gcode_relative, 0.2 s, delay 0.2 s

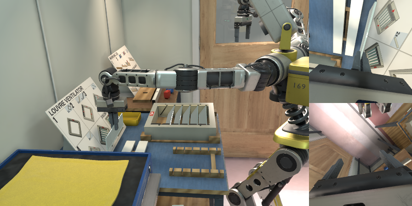R 381 -269 346, 0 0 -100, 0 100 0, 110. L 433 633 122, 0 1 -100, 81 59 1, 3. Base. Camera -426 1225 609, 67 -65 -36, -71 -70 -6

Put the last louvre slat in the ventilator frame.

T2 G91 G1 X-2.6 Y-39.6 Z2.8 A2.8 B-3.0 C0.5 S0.2
